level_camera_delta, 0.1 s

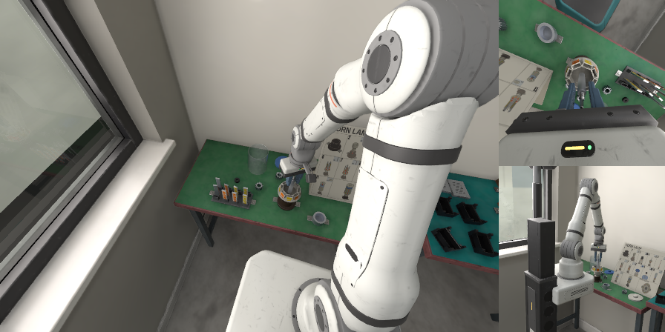R 158 630 409, 0 100 0, -96 0 -28, 25. Base. Camera 1547, 0 80 60, 100 0 0

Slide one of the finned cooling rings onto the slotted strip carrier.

R500480500 B500500500
